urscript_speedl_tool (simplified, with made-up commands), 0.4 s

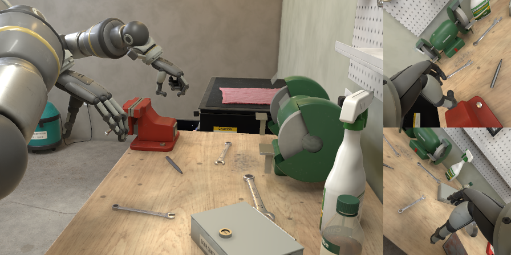R -167 218 650, 0 100 0, 100 0 -1, 81, tips 13 -10 103, 18 89 104, 3 90 105, -11 90 102, -24 88 86. L -54 258 1096, 3 100 0, -99 3 12, 17, tips 14 -18 91, 14 -60 91, 5 -37 63, -9 -34 56, -18 -33 50. Camera 419, 0 30 95, 100 -1 0

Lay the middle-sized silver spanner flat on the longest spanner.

right: speedl(in_tool([0.000, 0.000, 0.000, 0.00, 0.00, 0.00]), a=5)
right: rq_move(0)
right: set_thumb([0.000, 0.000, 0.000])
right: set_index([0.000, 0.000, 0.000])
right: set_middle([0.000, 0.000, 0.000])
right: set_ring([0.000, 0.000, 0.000])
right: set_little([0.000, 0.000, 0.000])
left: speedl(in_tool([0.020, -0.164, 0.138, 0.08, 0.02, 0.19]), a=5)
left: rq_move(223)
left: set_thumb([0.000, 0.012, 0.000])
left: set_index([0.003, 0.011, -0.001])
left: set_middle([0.001, -0.001, -0.004])
left: set_ring([0.000, 0.001, -0.003])
left: set_little([0.002, 0.000, 0.000])
